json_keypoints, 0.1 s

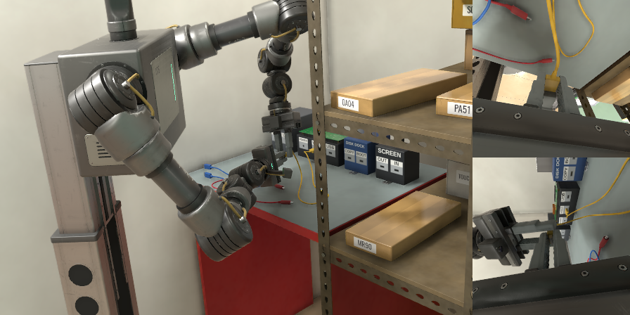R 380 303 137, 43 90 -6, 17 -15 -97, 9. L 390 327 136, 7 -36 -93, 88 -41 22, 20. Base. Camera 449 -1301 698, -12 94 -32, 99 10 -9
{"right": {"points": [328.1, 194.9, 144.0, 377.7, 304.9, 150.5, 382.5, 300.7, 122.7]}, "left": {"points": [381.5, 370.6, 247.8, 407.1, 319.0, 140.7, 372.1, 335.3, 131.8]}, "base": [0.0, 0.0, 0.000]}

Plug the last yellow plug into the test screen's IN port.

{"right": {"points": [328.0, 195.1, 143.7, 376.4, 306.3, 158.6, 384.0, 299.6, 114.2]}, "left": {"points": [381.7, 370.2, 248.1, 398.9, 322.7, 138.8, 381.2, 330.9, 134.3]}}
